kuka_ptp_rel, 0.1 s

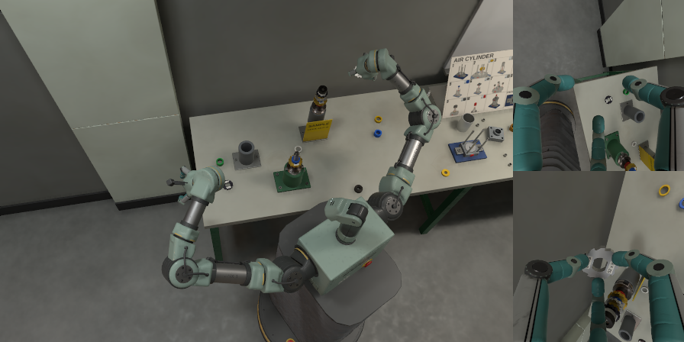R joints 120 63 -85 86 -150 128 14, 535 -512 1204, 45 -26 -85, -60 61 -51, 34, tips 0 -22 145, 25 14 146, -22 12 146. L joints 134 57 -96 111 -126 123 8, 472 327 1211, 48 13 -87, 88 -6 47, 69, tips 0 42 146, 37 -21 146, -37 -21 146. Torso joints 332. Base. Camera -229 567 2692, 37 -28 -88, -57 -82 2

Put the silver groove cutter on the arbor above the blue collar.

R: PTP_REL {A1 -0.03, A2 -0.03, A3 0.00, A4 -0.05, A5 0.01, A6 -0.03, A7 0.00}
R: GRIP(19.1)
L: GRIP(69.4)
SET_base({forward -14.7, left -20.3, turn_left -0.99})
